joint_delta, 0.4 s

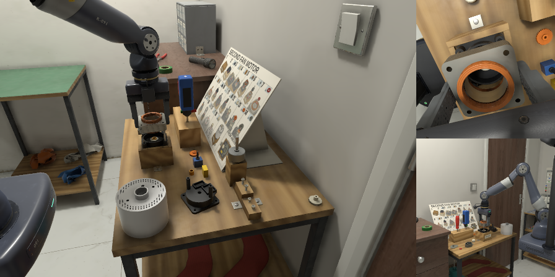R joints -34 33 88 0 58 -56, 434 249 129, 1 1 -100, 100 -1 1, 76. Torso joints 476. Base. Camera 435 -463 468, 20 85 -50, 97 -23 -1

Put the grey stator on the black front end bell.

R500505500500495500489 B500500500
